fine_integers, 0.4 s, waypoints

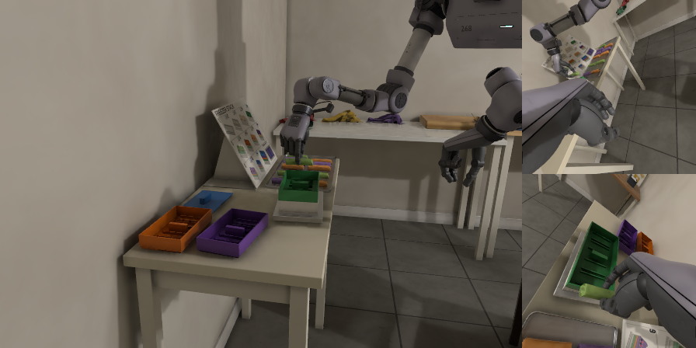R 553 -274 125, -12 -15 -98, 84 51 -18, 5, tips 15 33 124, 22 62 125, 5 44 65, -12 42 58, -27 39 53. L 398 180 155, 3 -2 -100, 2 100 -2, 21, tips 15 -29 124, 22 -65 126, 5 -65 125, -11 -40 66, -27 -38 59. Base. Camera 1315 752 455, -50 -82 -29, -85 52 0
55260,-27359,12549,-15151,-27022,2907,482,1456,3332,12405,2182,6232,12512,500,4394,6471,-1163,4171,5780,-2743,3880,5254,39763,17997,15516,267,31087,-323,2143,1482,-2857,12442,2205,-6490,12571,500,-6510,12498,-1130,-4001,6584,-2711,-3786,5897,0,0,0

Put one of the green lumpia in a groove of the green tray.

56672,-23579,11504,-14977,-26946,3608,0,1570,3936,12214,2091,5721,12375,500,4448,6449,-1156,4209,5734,-2720,3883,5249,39735,18005,15514,265,31091,-346,2133,1446,-2828,12423,2195,-6485,12572,500,-6504,12500,-1134,-4000,6594,-2738,-3779,5905,8,-3,0
